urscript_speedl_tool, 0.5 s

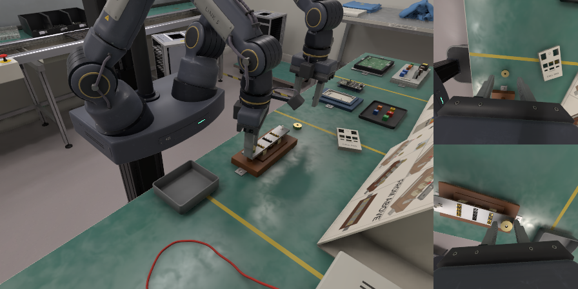R 85 401 544, 0 100 0, -36 0 -93, 35. L 261 365 731, -1 100 0, 73 0 -68, 50. Base. Camera 461, 0 59 81, 100 0 0

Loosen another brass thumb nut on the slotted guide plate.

speedl(in_tool([0.000, -0.001, -0.001, 0.00, 0.00, 0.04]), a=5) # right
rq_move(215) # right
speedl(in_tool([0.001, 0.000, 0.000, 0.00, 0.00, 0.00]), a=5) # left
rq_move(140) # left
set_base([0.000, 0.000, 0.000])
